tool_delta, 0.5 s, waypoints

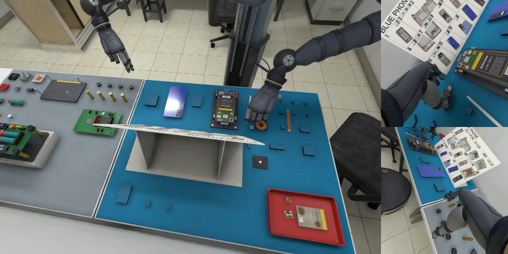R -315 536 640, 0 100 0, 53 -1 -85, 94, tips 15 -8 124, 24 101 126, 6 102 125, -10 40 66, -21 39 60. L 205 603 374, 0 99 -15, 64 12 76, 15, tips 18 -26 106, 17 -67 108, 6 -44 74, -10 -40 66, -21 -39 59. Base. Camera 649, -5 87 49, 100 5 0

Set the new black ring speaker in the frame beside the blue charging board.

R500500500500500500501t500499500i500500500r500500500l500500500 L494500514486510445499t500500501i501500500m500500500r500500500l500500500 B500500500
